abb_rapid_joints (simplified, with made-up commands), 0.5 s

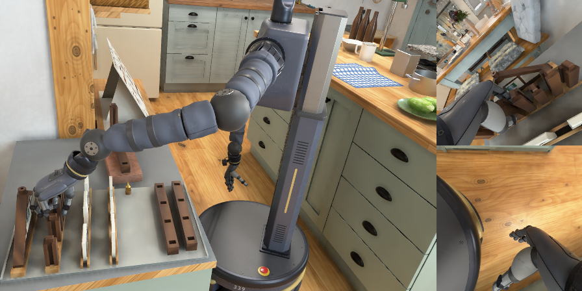R joints 21 26 -126 40 -124 12 -94, 121 -309 288, -65 17 -74, 69 -29 -67, 96, tips 15 -12 123, 21 106 124, 4 106 125, -13 107 122, -28 104 102. L joints 37 87 -58 74 78 -34 24, 476 680 777, 0 0 -100, -88 -47 0, 20, tips 15 -29 124, 23 -64 125, 6 -65 125, -10 -40 61, -21 -40 55. Torso joints 602. Base. Camera -10 1325 1413, 14 -87 -48, -97 -22 12
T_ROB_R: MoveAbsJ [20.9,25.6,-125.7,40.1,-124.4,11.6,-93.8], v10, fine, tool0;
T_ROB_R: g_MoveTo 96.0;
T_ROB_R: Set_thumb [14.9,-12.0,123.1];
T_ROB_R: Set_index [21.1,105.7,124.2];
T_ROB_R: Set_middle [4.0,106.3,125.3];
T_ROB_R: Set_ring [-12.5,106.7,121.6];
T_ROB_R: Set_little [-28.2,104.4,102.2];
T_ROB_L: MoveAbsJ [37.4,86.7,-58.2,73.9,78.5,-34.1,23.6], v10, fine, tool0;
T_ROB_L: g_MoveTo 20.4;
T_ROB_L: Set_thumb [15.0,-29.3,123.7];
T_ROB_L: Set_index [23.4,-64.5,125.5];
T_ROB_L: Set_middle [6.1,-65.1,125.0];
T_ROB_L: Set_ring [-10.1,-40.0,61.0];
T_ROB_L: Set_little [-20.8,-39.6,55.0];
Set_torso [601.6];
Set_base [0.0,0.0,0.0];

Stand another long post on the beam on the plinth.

T_ROB_R: MoveAbsJ [20.9,25.5,-125.7,40.1,-124.4,11.5,-93.9], v10, fine, tool0;
T_ROB_L: MoveAbsJ [41.0,90.7,-54.0,77.7,80.1,-42.2,21.8], v150, fine, tool0;
T_ROB_L: g_MoveTo 5.7;
T_ROB_L: Set_thumb [17.9,-52.7,115.1];
T_ROB_L: Set_index [21.6,-50.8,121.4];
T_ROB_L: Set_middle [5.6,-53.5,120.4];
T_ROB_L: Set_ring [-9.9,-41.6,57.1];
T_ROB_L: Set_little [-21.0,-40.2,52.1];
